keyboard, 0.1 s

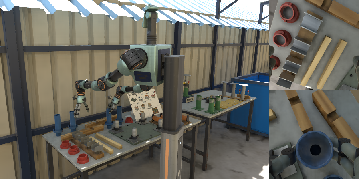R -238 668 2023, -49 85 -18, -35 0 94, 39, tips 0 -28 145, 12 28 146, -12 29 146. L -415 577 1700, 0 100 0, 44 0 90, 126, tips 0 75 145, 12 -74 147, -12 -74 147. Base. Camera 827, 0 22 98, 100 -1 0

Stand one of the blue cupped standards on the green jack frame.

R> r5 x15
